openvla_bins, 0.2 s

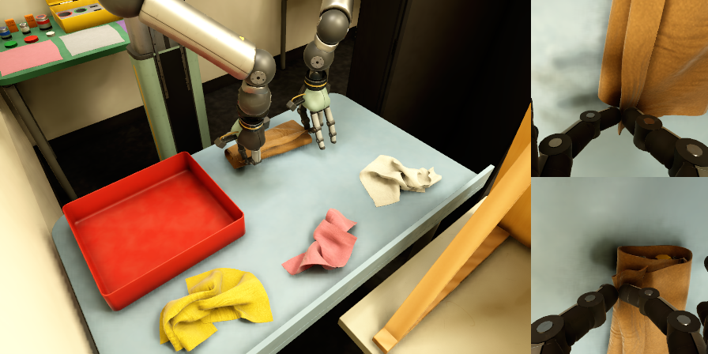R -53 -55 1009, -12 52 85, -58 -73 36, 0, tips 0 -10 145, 23 78 145, 0 6 147, -23 77 145. L 132 -149 1091, -1 68 73, -57 -60 55, 0, tips 0 11 145, 23 -84 143, 0 -6 146, -23 -80 144. Base. Camera 714, -2 -71 -70

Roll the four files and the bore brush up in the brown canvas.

128 128 128 129 128 128 0 128 128 128 128 128 128 128 128 128 128 128 128 128 128 128 128 128 128 0 128 128 128 128 128 128 128 128 128 128 128 128 128 128 128
